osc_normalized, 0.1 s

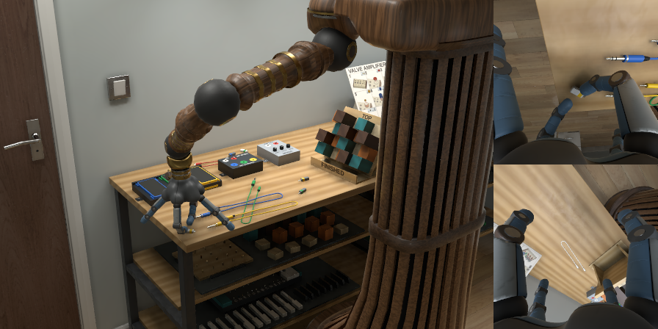R 411 -495 284, 0 0 -100, 0 100 0, 195, tips 0 -110 179, 109 0 179, 0 109 179, -109 0 179. L 322 606 16, -4 -3 -100, 66 -75 0, 27, tips 0 24 163, 146 0 158, 0 -23 163, -146 0 158. Base. Camera -1158 1356 938, 77 -51 -39, -55 -83 -1

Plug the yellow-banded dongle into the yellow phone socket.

[0.000, 0.000, 0.000, 0.000, 0.000, 0.000, -1.00, 0.000, 0.000, 0.000, 0.000, 0.000, 0.000, 0.000, 0.000, 0.000, 0.000, 0.000, 0.000, -0.001, 0.000, -0.025, 0.000, 0.000, 0.000, 0.72, 0.000, 0.000, 0.000, 0.000, 0.000, 0.000, 0.000, 0.000, 0.000, 0.000, 0.000, 0.000, 0.000, 0.000, 0.000]
